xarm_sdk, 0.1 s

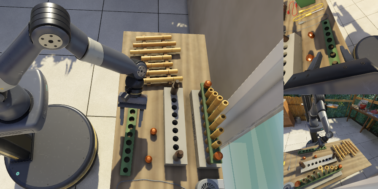R 532 -140 53, -17 -69 -71, -97 24 1, 62. Base. Camera 508 -436 903, 9 44 -89, 99 -15 3
arm.set_servo_cartesian([531.6, -140.2, 53.3, 179.5, -45.1, -103.6])
arm.set_gripper_position(480)
base.move(0.0, 0.0, 0.0)

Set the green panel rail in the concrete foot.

arm.set_servo_cartesian([530.3, -144.5, 49.0, 179.5, -45.0, -103.6])
base.move(0.1, 0.1, 0.0)
